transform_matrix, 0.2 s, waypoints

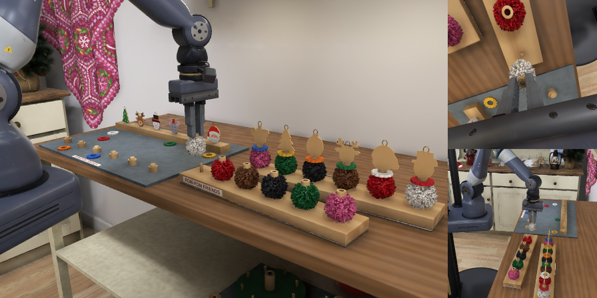R 400 -226 120, -1 1 -100, -94 33 1, 14. Base. Camera -386 -686 348, 86 42 -29, 43 -90 -3
matrix: -0.335 -0.942 -0.011 0.400 -0.942 0.335 0.007 -0.226 -0.003 0.013 -1.000 0.120; gripper: 0.014
base: 0.000 0.000 0.000

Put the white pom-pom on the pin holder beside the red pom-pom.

matrix: -0.335 -0.942 -0.010 0.395 -0.942 0.335 0.001 -0.232 0.002 0.010 -1.000 0.118
